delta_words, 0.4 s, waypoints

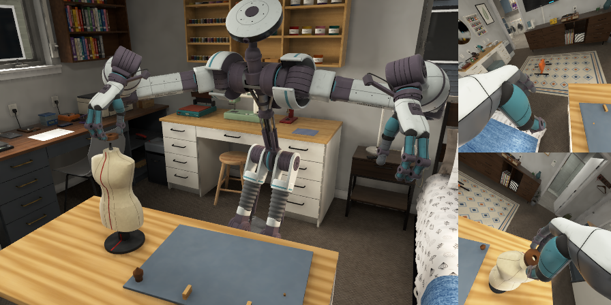R -406 316 1048, 0 100 0, -61 0 -79, 46, tips 21 22 153, 34 87 154, 10 90 154. L 403 324 751, -23 97 -3, -11 0 99, 76, tips 21 -10 154, 30 -106 155, 6 -106 155. Camera 754, -1 35 94, 100 2 0

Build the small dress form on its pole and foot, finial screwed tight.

R left 2 down 9 near 2 close 15t501510499i499496500m499495499 L right 0 open 1t500500500i500500500m500500500
